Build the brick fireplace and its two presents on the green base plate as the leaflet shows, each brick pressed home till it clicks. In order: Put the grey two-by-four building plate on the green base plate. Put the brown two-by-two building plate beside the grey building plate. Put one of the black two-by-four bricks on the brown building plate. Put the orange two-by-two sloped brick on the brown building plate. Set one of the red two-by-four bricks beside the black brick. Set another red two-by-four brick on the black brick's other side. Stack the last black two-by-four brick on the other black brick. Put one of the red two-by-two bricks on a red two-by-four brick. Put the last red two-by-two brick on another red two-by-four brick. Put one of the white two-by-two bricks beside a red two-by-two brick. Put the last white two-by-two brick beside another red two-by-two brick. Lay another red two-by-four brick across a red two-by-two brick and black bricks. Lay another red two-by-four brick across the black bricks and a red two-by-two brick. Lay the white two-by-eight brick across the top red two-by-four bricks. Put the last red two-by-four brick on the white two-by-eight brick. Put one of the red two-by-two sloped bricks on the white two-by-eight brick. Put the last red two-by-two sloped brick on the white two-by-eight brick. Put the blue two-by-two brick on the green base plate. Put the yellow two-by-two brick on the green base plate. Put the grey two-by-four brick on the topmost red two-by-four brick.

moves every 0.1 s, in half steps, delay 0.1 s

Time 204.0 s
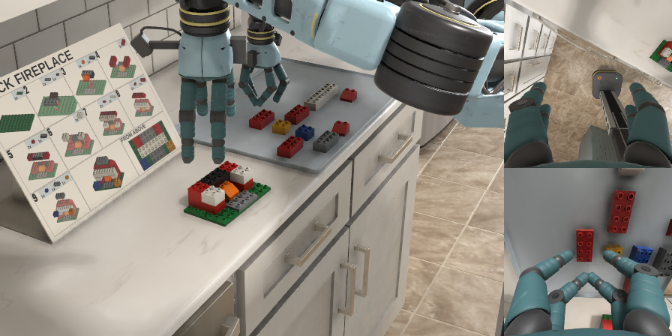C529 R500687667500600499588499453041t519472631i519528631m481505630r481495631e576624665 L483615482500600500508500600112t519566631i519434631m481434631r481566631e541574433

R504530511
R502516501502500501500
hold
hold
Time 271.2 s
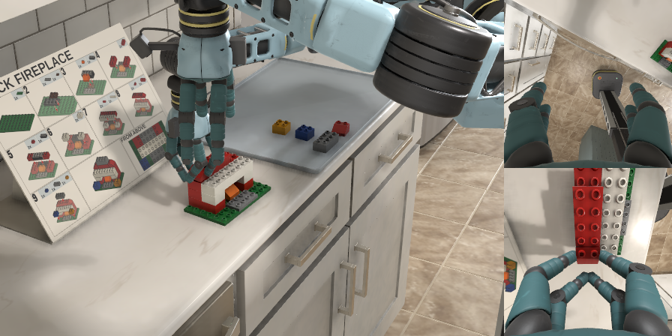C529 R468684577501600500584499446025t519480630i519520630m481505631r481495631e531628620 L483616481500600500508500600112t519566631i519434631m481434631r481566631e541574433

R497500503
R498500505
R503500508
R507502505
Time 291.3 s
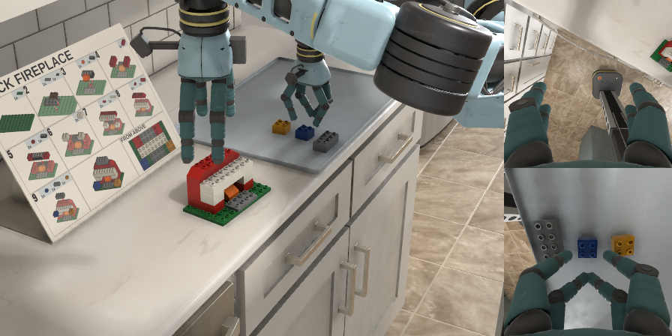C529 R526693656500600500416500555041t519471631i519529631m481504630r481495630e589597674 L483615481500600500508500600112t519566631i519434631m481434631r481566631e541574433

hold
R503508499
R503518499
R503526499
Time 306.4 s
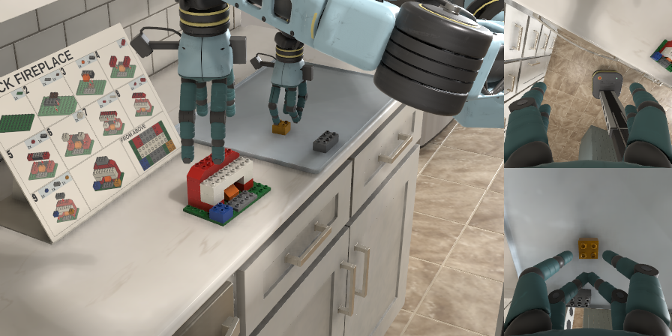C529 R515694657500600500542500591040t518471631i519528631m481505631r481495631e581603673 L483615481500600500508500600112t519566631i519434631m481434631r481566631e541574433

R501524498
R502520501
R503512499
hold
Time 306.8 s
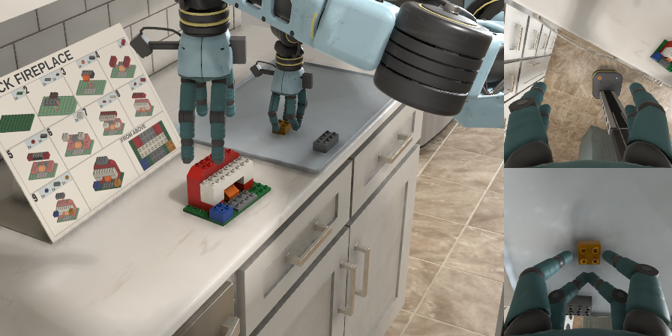C529 R515698657500600500542500591040t518471631i519528631m481505631r481495631e580605672 L483615481500600500508500600112t519566631i519434631m481434631r481566631e541574433

R503502499
hold
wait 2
Rt500505500i500496500m500500501r500500501
Rm500501500r500499500
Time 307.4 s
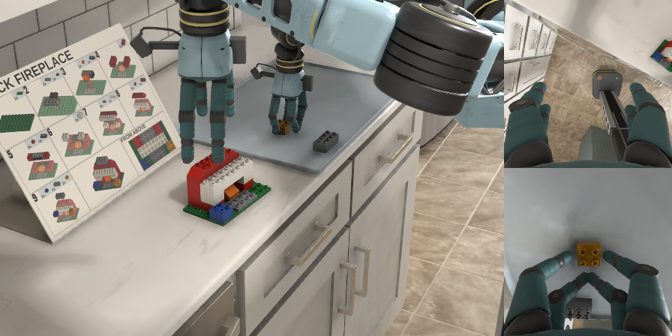C529 R515699657500600500542500591040t518471631i519528631m481505631r481495631e579605672 L483615481500600500508500600112t519566631i519434631m481434631r481566631e541574433

Rt500505500m500501500r500499500
Rt500505500i500496500
Rt500505500i500496500
Rt500505500r500502500
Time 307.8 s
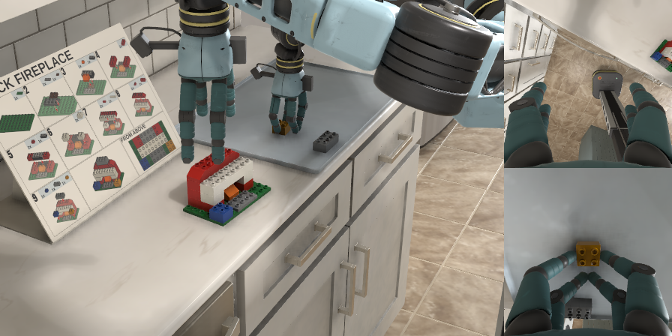C529 R515699657500600500542500591029t518479631i519524631m481507631r481493632e579605672 L483615481500600500508500600112t519566631i519434631m481434631r481566631e541574433

Rt500502499i500496499m500496498r500505498
Rt500506497i500489496m500489494r500512494
Rt500510496i500482494m500483491r500517490
Rt500511496i500482494m500483490r500517490
Rm500482491r500517491
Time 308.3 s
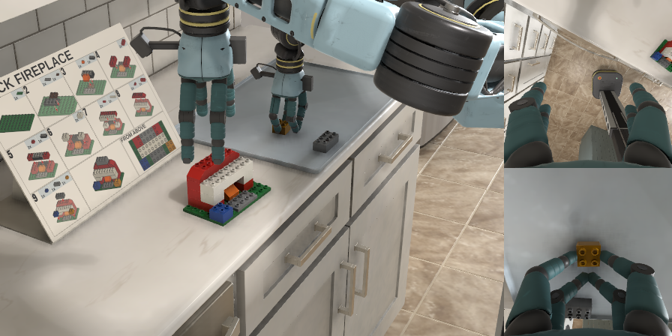C529 R515699657500600500542500591026t518480630i519522630m481506630r481495630e579605672 L483615481500600500508500600112t519566631i519434631m481434631r481566631e541574433

hold
R503492499
R503482499m500483491
R501462494
R499436487
R495418463500502500500
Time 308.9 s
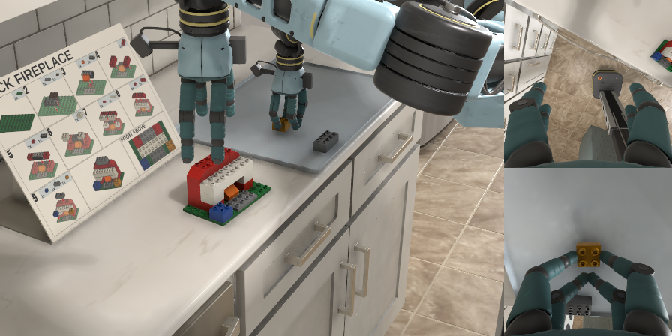C529 R515697657500600500542500591026t518480630i519522630m481505630r481495631e580604672 L483615481500600500508500600112t519566631i519434631m481434631r481566631e541574433

R490408430500504500500
R484416397500508500500
R481432371501508498500
R478452357501510498500e430528484
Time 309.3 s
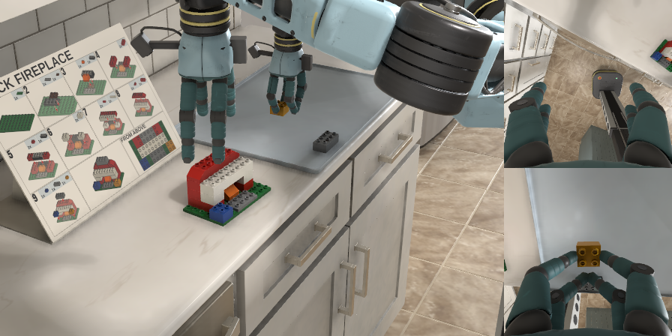C529 R513682647499600500544500590026t518480630i519522630m481505630r481495631e581601673 L483615481500600500508500600112t519566631i519434631m481434631r481566631e541574433

R478468348499512497500
R476480347500514500500
R477490345500514500500
R479500351500512500500
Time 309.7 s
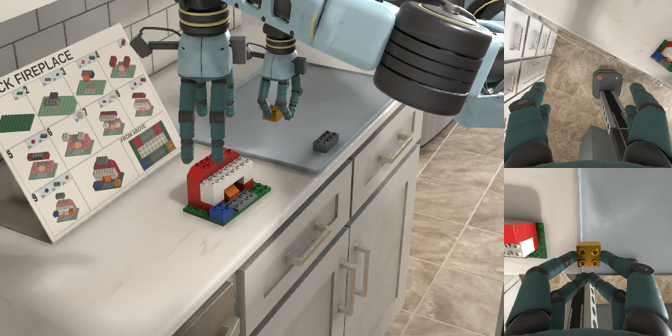C529 R509676622500600501550499587026t518480630i519522630m481505630r481495631e568607669 L483616481500600500508500600112t519566631i519434631m481434631r481566631e541574433

R480510358498510499500
R484524379497508501500
R489540407
R494554440499502502500
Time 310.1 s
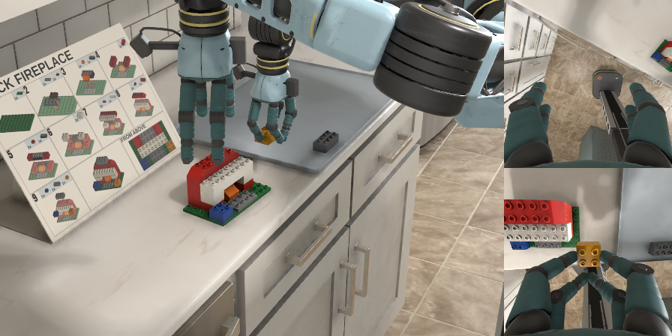C529 R505677598501600501555498583026t518480630i519522630m481505630r481495631e551616658 L483616481500600500508500600112t519566631i519434631m481434631r481566631e541574433

R498562471
R501556492
R504542502
R503526503
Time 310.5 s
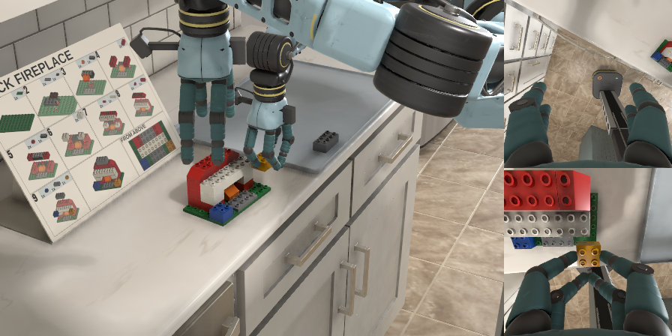C529 R504687590501600501556498583026t518480630i519522630m481505630r481495631e547621652 L483616481500600500508500600112t519566631i519434631m481434631r481566631e541574433

hold
hold
hold
hold
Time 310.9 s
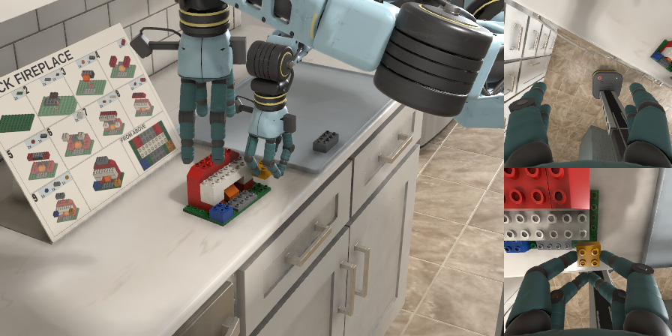C529 R504690590500600501556499583026t518480630i519522630m481505630r481495631e547623652 L483616481500600500508500600112t519566631i519434631m481434631r481566631e541574433

hold
hold
R504500502
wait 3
R498504504501502498500t500516494i500473488m500474483r500526483
R497510507503502497500t500524489i500463479m500465473r500535473
R497522507i500462479
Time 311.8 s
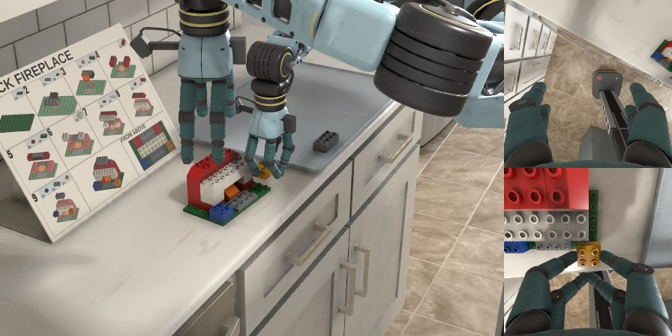C529 R504691591501600501557499582026t518480630i519522630m481505630r481495630e547623652 L483616481500600500508500600112t519566631i519434631m481434631r481566631e541574433

R498532505m500465473r500535472
R499532502
R501524503
R502514501
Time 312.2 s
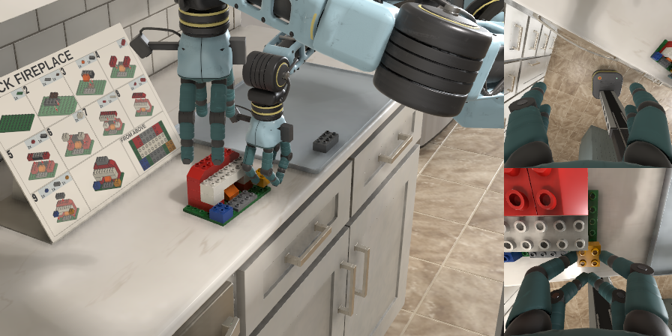C529 R503696591502600502557497582025t518480630i519521630m481504630r481495630e547624650 L483616481500600500508500600112t519566631i519434631m481434631r481566631e541574433

hold
hold
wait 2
R501500503
R499500502
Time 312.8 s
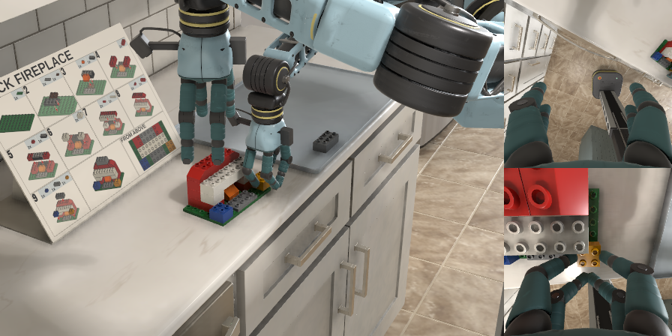C529 R503697591502600502557497582025t518480630i519521630m481504630r481495630e547625650 L483616481500600500508500600112t519566631i519434631m481434631r481566631e541574433

R499504502
R500508500
R502508501
hold
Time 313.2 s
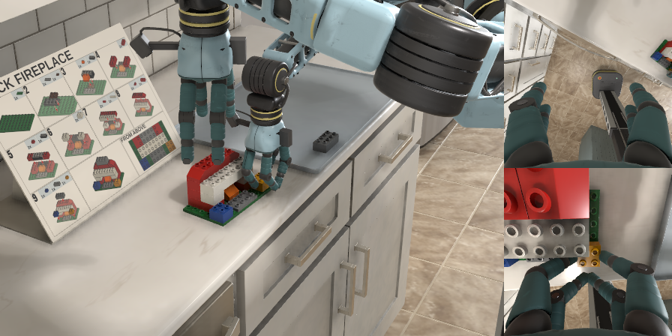C529 R502698591502600502557497582025t518480630i519521630m481504630r481495630e547625650 L483616481500600500508500600112t519566631i519434631m481434631r481566631e541574433

R505502504
hold
R504502500501500498500
R502502496
R499502497
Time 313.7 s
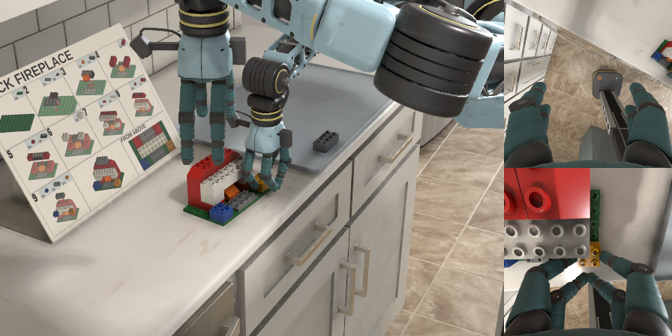C529 R502698591502600503557497582025t518480630i519521630m481504630r481495630e547625650 L483616481500600500508500600112t519566631i519434631m481434631r481566631e541574433

R497502501
R500504504
R503506503
R503516503
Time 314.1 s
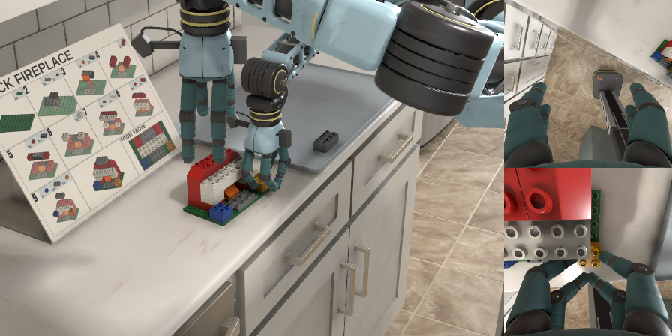C529 R502698591502600503557497582025t518481630i519521630m481504630r481495630e546625649 L483615481500600500508500600112t519566631i519434631m481434631r481566631e541574433

R504526502
R504526502
hold
R503510503
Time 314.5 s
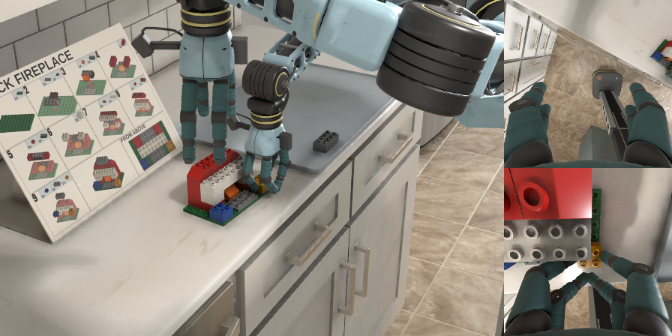C529 R502699591501600503557497582024t518481629i519522630m481504630r481495630e546626649 L483615481500600500508500600112t519566631i519434631m481434631r481566631e541574433

R503502503
R503500503
hold
hold
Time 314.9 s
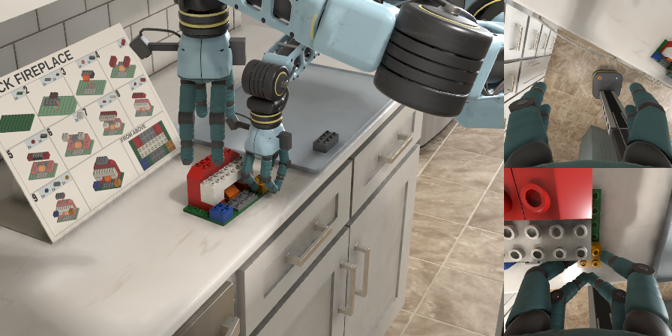C529 R502699591502600503557497582025t518481629i519522630m481504630r481495630e546626649 L483616481500600500508500600112t519566631i519434631m481434631r481566631e541574434

hold
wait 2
Rt500490500i500501499
Rt500485500i500510500
Rt500483500
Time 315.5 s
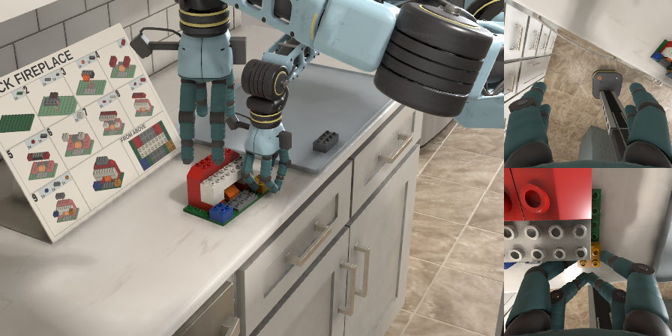C529 R502699592502600503557497582026t518480629i519522630m481504630r481495630e547626649 L483616481500600500508500600112t519566631i519434631m481434631r481566631e541574433

Rt500491500i500511500
Rt500501501i500503500
Rt500506501i500499500
Ri500496500
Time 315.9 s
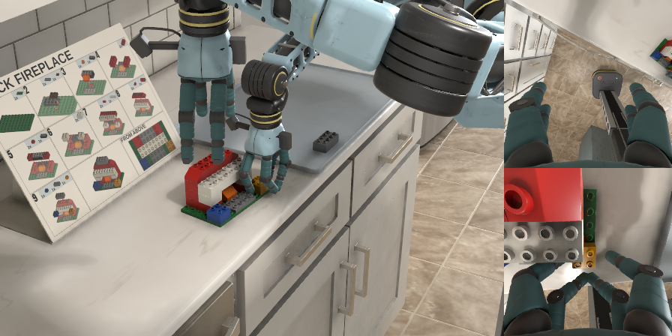C529 R502699592502600503557497582049t518467629i519532630m481504630r481495630e547626649 L483616481500600500508500600112t519566631i519434631m481434631r481566631e541574433

Ri500497501
hold
hold
R504490502
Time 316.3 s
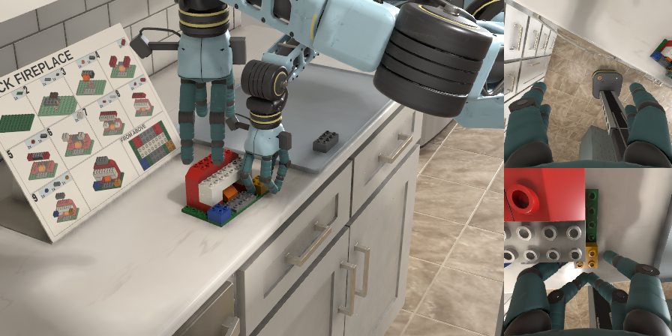C529 R502699591502600503557497582042t518471630i519529630m481504630r481495630e547626649 L483616481500600500508500600112t519566631i519434631m481434631r481566631e541574433

R504474502
R502448501
R506426507500504500500
R518414528500516500500
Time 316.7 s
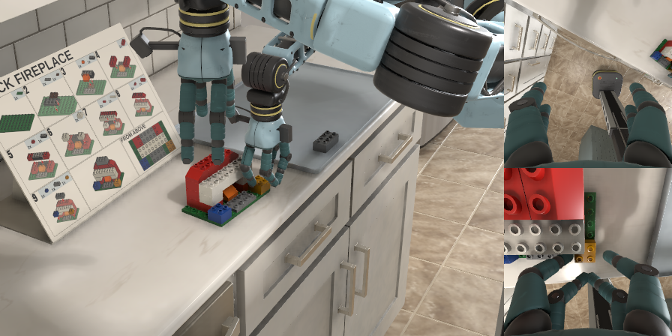C529 R503694592502600503557497582040t518472630i519528631m481504630r481495630e547624650 L483616481500600500508500600112t519566631i519434631m481434631r481566631e541574433

R536414553500534500500
R554432581500558500500
R565452599497580501500
R569472605497594501500
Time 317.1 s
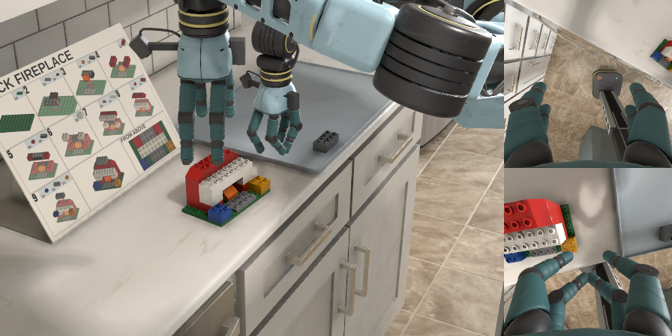C529 R510680603501600502578498563040t518472630i519528631m481504630r481495630e557616662 L483616481501600500508500600112t519566631i519434631m481434631r481566631e541574433

R568486602500600500500
R565496599500602500500
R564502596500602500500
R565510599500600500500
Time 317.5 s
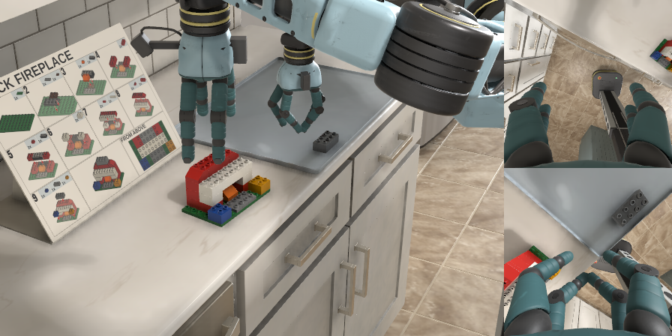C529 R520678618501600500599499516040t518472630i519528631m481504630r481495630e571609670 L483615481500600500508500600112t519566631i519434631m481434631r481566631e541574433

R565518599500596500500
R563532594502580501500
R556544582502562501500
R542552558502540501500
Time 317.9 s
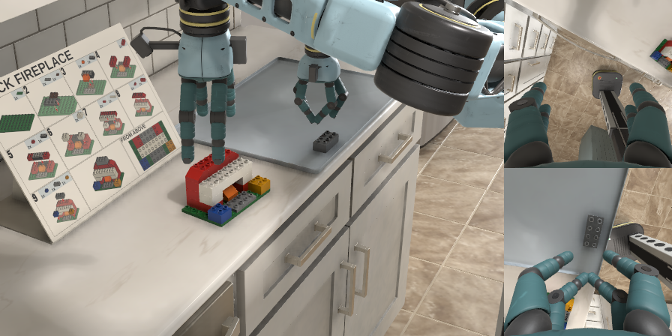C529 R530682634500600500593500463040t518472630i519528631m481504630r481495630e587597674 L483615481500600500508500600112t519566631i519434631m481434631r481566631e541574433

R526554536500524500500
R514544517
R506532507
hold
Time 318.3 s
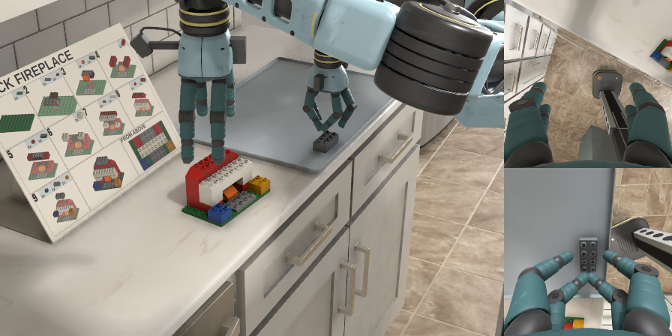C529 R534691641500600500586500450040t518472630i519528631m481504630r481495630e591595674 L483616481500600500508500600112t519566631i519434631m481434631r481566631e541574434

R503506499
hold
hold
hold
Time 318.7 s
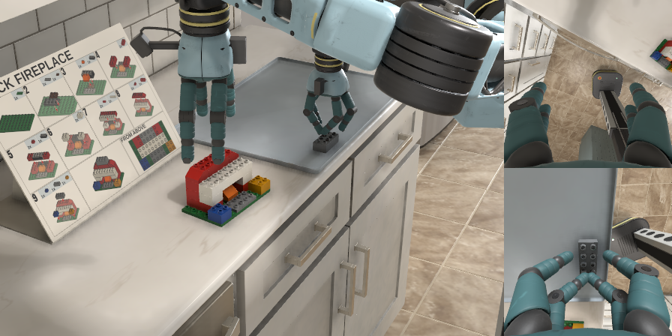C529 R535692641500600500586500450040t518472630i519528631m481504630r481495630e590595674 L483615481500600500508500600112t519566631i519434631m481434631r481566631e541574433

hold
hold
hold
R501500498
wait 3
Rt501494501i500505501m500497495r500503495
Rm500530501r500470501
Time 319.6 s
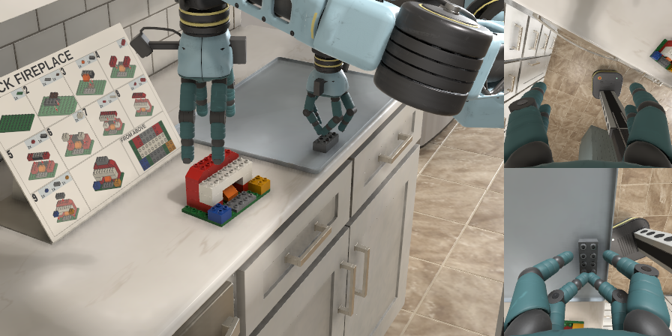C529 R534692641500600500587500450040t518472630i519528631m481505630r481495630e590596674 L483615481500600500508500600112t519566631i519434631m481434631r481566631e541574433

Ri500504500m500530501r500470501
Ri500502500
Rr500488500
Rm500505500
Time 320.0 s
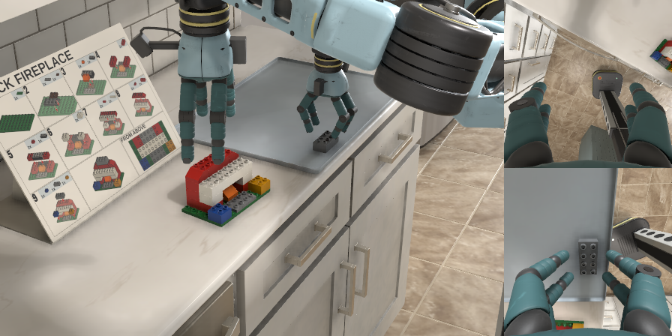C529 R534692641500600500587500450050t519467631i519533631m481532631r481468631e590596674 L483615481500600500508500600112t519566631i519434631m481434631r481566631e541574433

hold
hold
R503512499t500505500i500495500m500495500r500505500
R501526498
R501534498t500505500i500495500m500495500r500505500
